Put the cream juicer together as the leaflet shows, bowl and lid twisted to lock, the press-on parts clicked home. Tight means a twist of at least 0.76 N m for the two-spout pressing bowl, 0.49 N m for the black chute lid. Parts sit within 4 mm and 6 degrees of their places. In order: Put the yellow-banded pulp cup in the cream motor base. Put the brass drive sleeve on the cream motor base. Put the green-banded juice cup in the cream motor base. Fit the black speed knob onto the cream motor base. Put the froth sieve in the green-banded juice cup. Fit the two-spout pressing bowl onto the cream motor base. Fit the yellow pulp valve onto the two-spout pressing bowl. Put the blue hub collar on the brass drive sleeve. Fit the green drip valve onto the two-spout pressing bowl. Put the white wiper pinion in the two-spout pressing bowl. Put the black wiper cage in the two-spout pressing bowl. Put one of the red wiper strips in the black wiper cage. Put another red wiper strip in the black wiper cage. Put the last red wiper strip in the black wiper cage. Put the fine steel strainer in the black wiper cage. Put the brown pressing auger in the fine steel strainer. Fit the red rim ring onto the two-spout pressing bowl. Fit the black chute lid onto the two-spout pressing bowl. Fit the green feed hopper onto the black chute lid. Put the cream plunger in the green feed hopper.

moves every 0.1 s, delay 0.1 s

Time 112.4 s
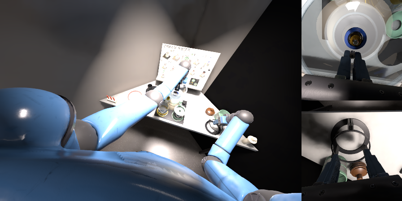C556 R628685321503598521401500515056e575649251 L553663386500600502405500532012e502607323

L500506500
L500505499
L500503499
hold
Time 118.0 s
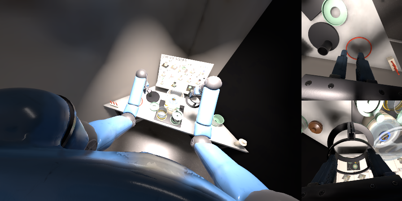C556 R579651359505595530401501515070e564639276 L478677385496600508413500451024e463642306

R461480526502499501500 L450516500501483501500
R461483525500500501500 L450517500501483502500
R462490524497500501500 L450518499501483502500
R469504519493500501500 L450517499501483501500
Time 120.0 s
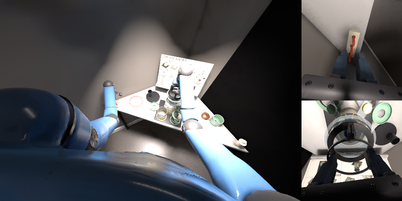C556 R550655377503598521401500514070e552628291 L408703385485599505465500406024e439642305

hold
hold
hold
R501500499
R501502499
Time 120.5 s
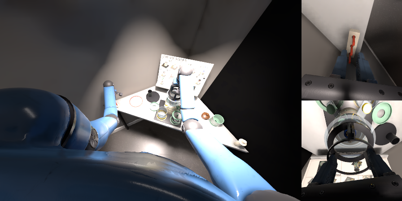C556 R550655377503598521401500514070e551628292 L408703385485599505465500406024e439642305

R501504499
R500505500
R500505500
R500504500
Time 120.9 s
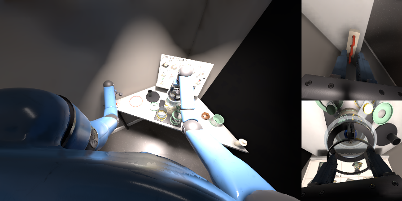C556 R550657377503598520401500514070e552628291 L408703385485599505465500406024e439642305

R500502499
hold
hold
R500501500 L500501499501500500497
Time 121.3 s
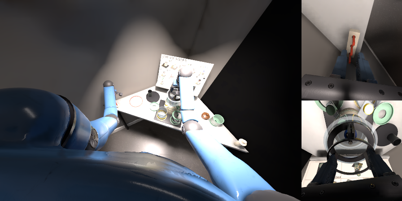C556 R550658377503598521401500514070e552629290 L408703385485599505465500406024e439642305

R500508500 L500507499501500500497
R500516500 L500514498
R500519500 L500517499
R500519499 L500517500
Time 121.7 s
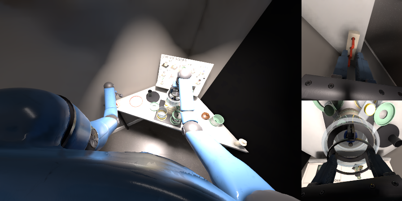C556 R550663377503598520401500514070e552630290 L408708384485599506465500406021e439642304

R500518500 L500514500
R500519500 L501510499
R500519499 L500505500
R500518499
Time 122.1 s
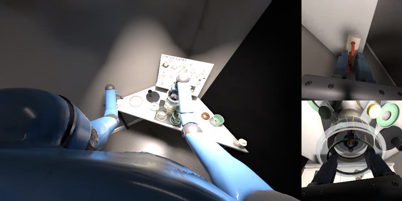C556 R550672377503598520401500514070e552631288 L409714384485599506465500406021e439642305

R500514500 L500499500
R500510500
R500505499
hold
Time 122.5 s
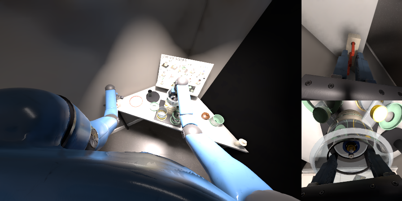C556 R550677377503598521401500514070e552632286 L408714384485599506465500406021e439642305

hold
hold
R500501500500500500490 L500500500500499500479
R500501500500500500490
R500501500500500500490
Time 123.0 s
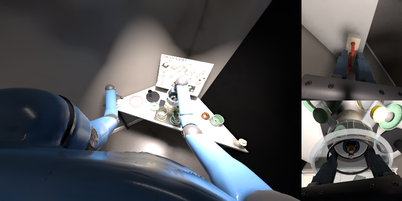C556 R550677377503598521401500514070e552632286 L408714384485599506466500406021e439642305

hold
R500500500
hold
hold
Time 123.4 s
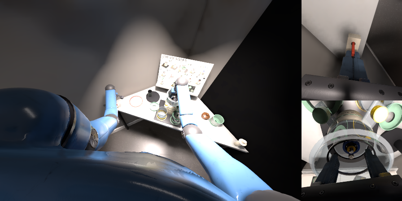C556 R550678377503598521401500514060e552633286 L408714384485599506466500406005e439642305

hold
R500491500500500500497 L500499499
R500476500500500500497 L500498500
R503463499 L500491500
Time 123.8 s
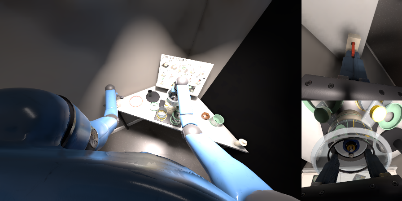C556 R550675377503598520401500514060e552632286 L408713384485599506466500406005e439642305

R508455497 L500478500
R515458494 L505466499
R524468491 L514458500
R534482488500503500500 L527460501499503500500
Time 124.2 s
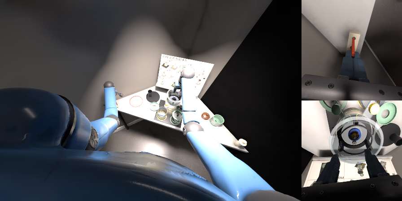C556 R555657375503598521401500514057e554630289 L410702384485599506466501406005e440643304

R543498485500508500500 L540467502499509500500
R545511484499512500500 L548473503499513500500
R544520484499514500500 L550476503500514500500
R542524485500514500500 L550478502500515500500
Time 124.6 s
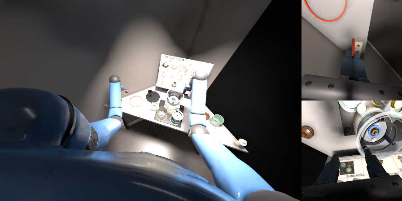C556 R573657369505598520404500527057e560632286 L428688386486599508453500412005e445644303

R541527484500514499500 L550478501500515499500
R540527485500511499500 L550477501499515499500
R540527485500505500500 L550477501499516500500
R541527485500502500500 L550477500500516500500
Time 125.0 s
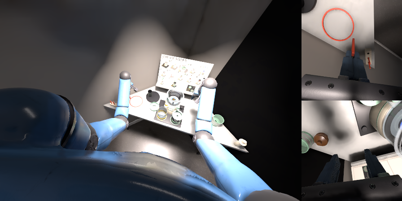C556 R592669363509598518410500544057e567637279 L451678386488599510433500425005e453644304

R541526485500502500500 L550477499501515499500
R541525485500503500500 L550477498502515499500
R541524485 L550477498504515499500
R542522484500501499500 L550477497506515499500
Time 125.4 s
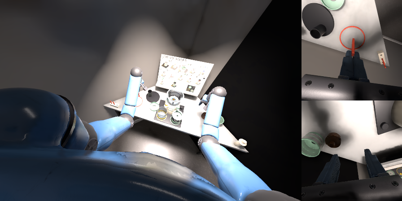C556 R610681356509598518412499547057e573639274 L473668386491598515418502443005e461642305

R543521484 L550477496507515498500
R543520484 L551477495507515498500
R543520484 L551478493506516498500
R544520484 L551479491505516498500
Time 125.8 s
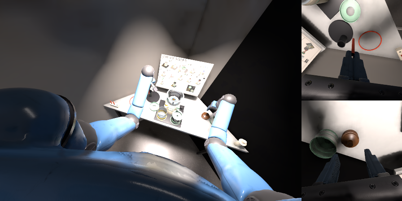C556 R629691349510598518412500548057e581639271 L496657384498596527407508465005e469641305

R543521484 L550479489504515498500
R538520486 L550479487504515498500
R531518489 L549480485504515498500
R520512492 L549483482503515499500
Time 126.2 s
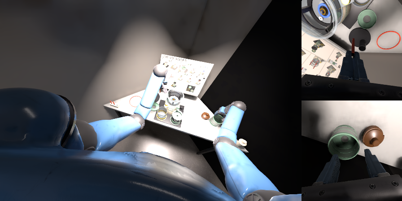C556 R647700343509598518412500548057e590635271 L518648379508594533401512489005e478639304

R508505496 L550487480502515500500
L542495482499514502500
L529504487497511503500
L520510491496508503500
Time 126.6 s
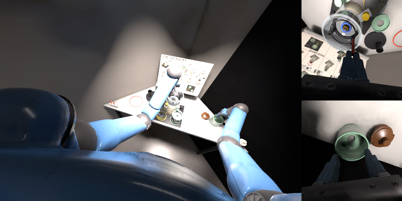C556 R651703341510598518412500548057e593633272 L538644371513594531401510510005e487636304

L518511492496507504500
L514513493495508505500
L508516495495508505500
L504518495495508505500
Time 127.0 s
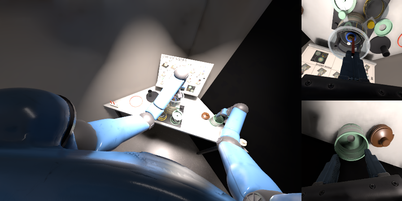C556 R651703341510598518412500548057e593633271 L545650368510597523402505522005e492633304

L503520496494507505500
L502515497495505504500
L500506499498503502500
hold
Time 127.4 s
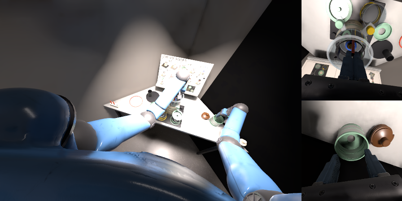C556 R651703341510598518412500548057e593633271 L547657367505599515405500530005e493631305

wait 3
R500499500500500500537 L500500500
hold
L500501500
R500500500 L500503500
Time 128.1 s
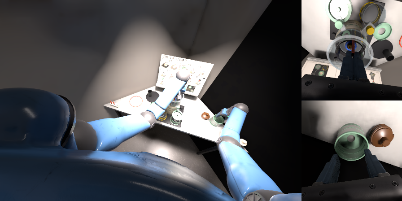C556 R651703341510598518412500548057e593633272 L547657367505599515405500531005e493631305

L500505500
L500505500
L500505500
L500505500
